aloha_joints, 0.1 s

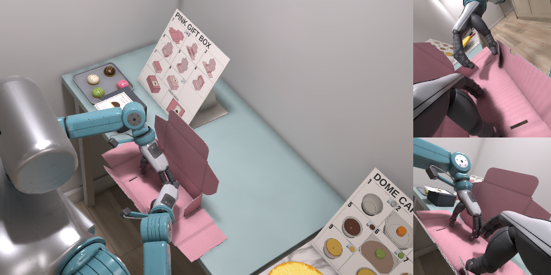R joints 15 23 -38 123 7 -55 44, 449 -34 64, 22 44 -87, 93 18 33, 60, tips 15 10 125, 21 84 125, 4 84 125. L joints 51 16 -44 75 67 -76 -52, 517 54 17, 1 1 -100, -7 100 1, 75, tips 15 -2 125, 21 -92 125, 4 -92 125. Torso joints 291. Base. Camera -206 -610 1319, 55 38 -74, 66 -74 11
[0.897, 0.276, -0.767, 1.307, 1.168, -1.327, -0.907, 0.78, 0.015, -0.002, 0.125, 0.021, -0.092, 0.125, 0.004, -0.092, 0.125, 0.262, 0.404, -0.663, 2.154, 0.125, -0.952, 0.761, 0.62, 0.015, 0.010, 0.125, 0.021, 0.084, 0.125, 0.004, 0.084, 0.125, 0.291, 0.000, 0.000, 0.000]

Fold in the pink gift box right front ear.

[0.900, 0.267, -0.785, 1.281, 1.149, -1.333, -0.903, 0.81, 0.015, -0.002, 0.125, 0.021, -0.092, 0.125, 0.004, -0.097, 0.127, 0.275, 0.423, -0.638, 2.152, 0.098, -0.939, 0.750, 0.62, 0.015, 0.010, 0.125, 0.021, 0.084, 0.125, 0.004, 0.084, 0.125, 0.291, 0.000, 0.000, 0.000]
